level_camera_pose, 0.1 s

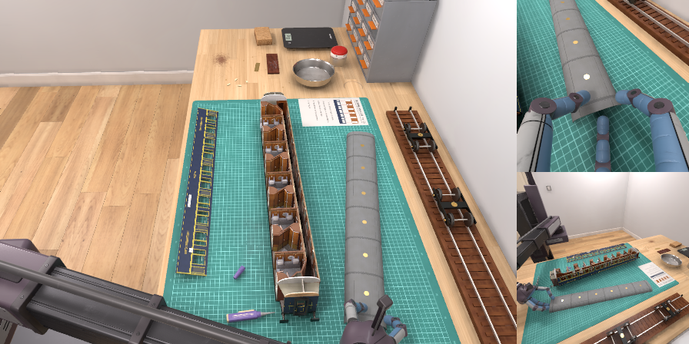R 220 742 303, 37 64 67, 61 38 -70, 40, tips 0 -28 147, 24 14 146, -23 14 147. Camera 1521, 0 72 69, 100 0 0
R555685326537564567561538430040t500500500i500500500m500500500

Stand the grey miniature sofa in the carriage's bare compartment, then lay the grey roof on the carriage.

R555686326537564567560538430040t500500501i499500501m499500500
